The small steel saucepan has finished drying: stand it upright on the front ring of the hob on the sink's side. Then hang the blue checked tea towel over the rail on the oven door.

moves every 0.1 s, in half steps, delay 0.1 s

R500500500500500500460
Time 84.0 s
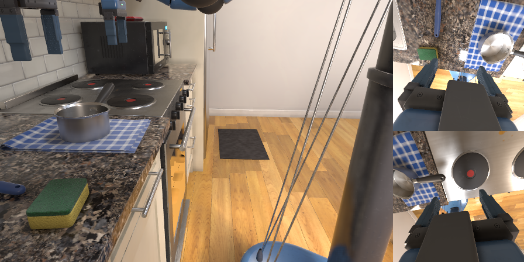C522 R436522492500600500508500600094e512487486 L428520385500600500508500600094e504487379

R502506488501504502460 L500498489501500502500
R503516471500512504460 L497498471500500506500
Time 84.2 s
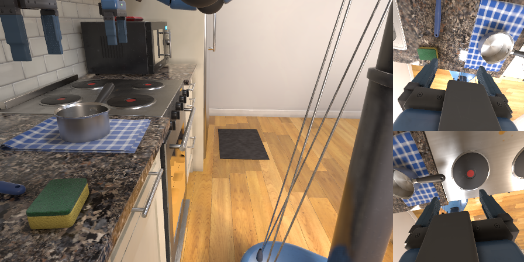C522 R436522492500600500508500600094e512487486 L428520384500600500508500600094e504487379

R505530447501522508500 L495500448500500511500
R505540425503530512460 L493500428501500513500
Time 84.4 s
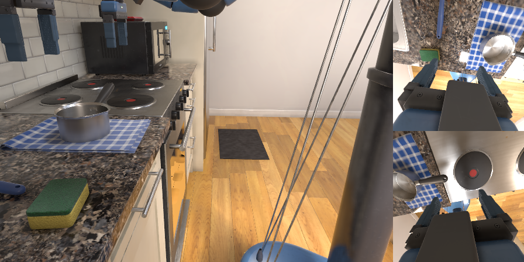C522 R436525488498600500514500599084e513489485 L427520381497600500508500600094e504488377

R506550412503534514467 L491498418501500514500
R506552407504538516500 L491498418501500514500
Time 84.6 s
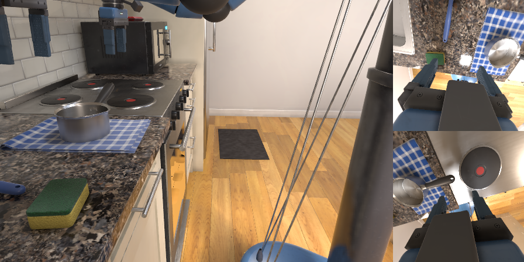C522 R437530479493600502526500596056e517493481 L426520372492600500508500600094e505490374

R507554405502540516500 L493500434501500513500
R506556407502540516500 L495500455500500511500
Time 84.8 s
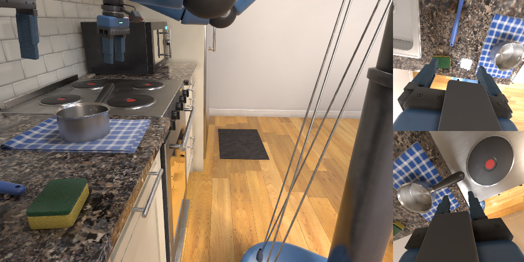C522 R437536468487599505540500591044e521498475 L425520363486599501508500600094e507491369

R507556409502538516500 L499500475
R507554409502538516500 L499498492
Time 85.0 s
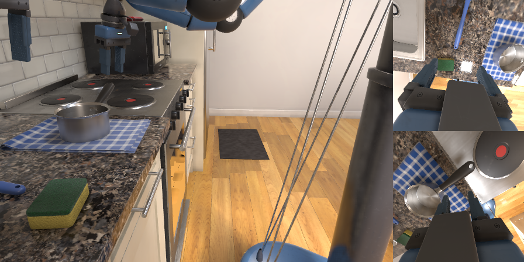C522 R438542458482598508554503584044e524501470 L425520359483599501508500600094e508493366

R508552413501538514500
R506546418501536514500
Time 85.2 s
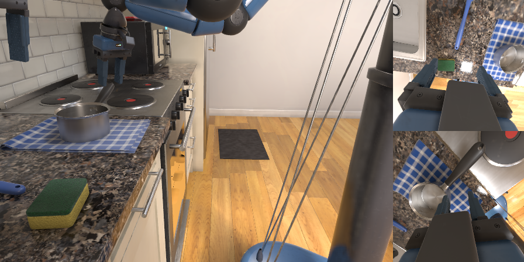C522 R439548448478597512565505576044e527502464 L425520358483599501508500600094e508493366

R505538431501528513500
R504526451501520508500
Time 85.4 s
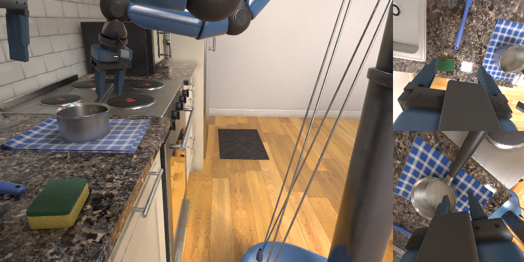C522 R439553439475595516574508567044e528502460 L424520358483599501508500600094e508493366

R502514473500512504500
R503504490
